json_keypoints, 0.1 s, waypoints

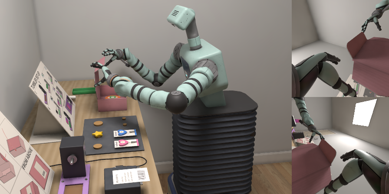R 576 -213 208, 76 53 -37, 1 56 83, 81, tips 13 -10 103, 18 89 104, 3 90 105. L 629 113 216, 78 -52 -36, -4 52 -85, 81, tips 13 10 103, 18 -89 104, 3 -90 105. Base. Camera 564 1688 690, -11 -93 -36, -99 13 -3
{"right": {"points": [484.2, -276.6, 252.7, 575.3, -241.3, 166.7, 576.7, -185.1, 250.2], "thumb": [13.1, -10.1, 103.4], "index": [17.8, 89.1, 104.2], "middle": [3.4, 89.7, 105.3]}, "left": {"points": [536.0, 175.6, 258.4, 627.4, 139.7, 173.0, 631.5, 87.1, 258.7], "thumb": [12.7, 10.2, 103.2], "index": [17.8, -89.2, 104.2], "middle": [3.2, -89.8, 105.3]}, "base": [0.0, 0.0, 0.000]}

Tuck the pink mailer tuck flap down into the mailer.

{"right": {"points": [529.3, -272.2, 260.7, 623.3, -238.9, 177.2, 626.7, -186.0, 262.6], "thumb": [12.9, -10.1, 103.3], "index": [17.8, 89.0, 104.3], "middle": [3.4, 89.6, 105.3]}, "left": {"points": [541.2, 173.4, 254.6, 632.5, 137.0, 169.4, 637.2, 85.6, 255.8], "thumb": [12.7, 9.6, 103.8], "index": [17.8, -88.7, 104.7], "middle": [3.9, -89.8, 105.4]}, "base": [0.2, -0.6, 0.000]}
